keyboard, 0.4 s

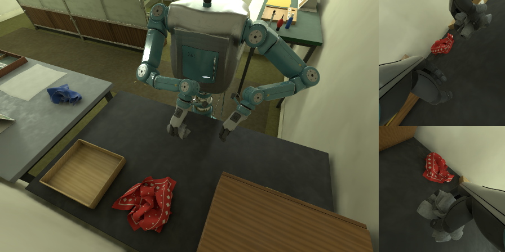R -51 674 471, 0 100 0, -59 0 -80, 30, tips 15 20 124, 21 64 125, 4 66 126. L 171 678 450, -10 99 -10, 66 14 73, 26, tips 15 -26 124, 21 -67 125, 4 -67 125. Base. Camera 781, 0 80 60, 100 0 0

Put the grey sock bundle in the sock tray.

R> x2 L> x1 B 17 7 0.0
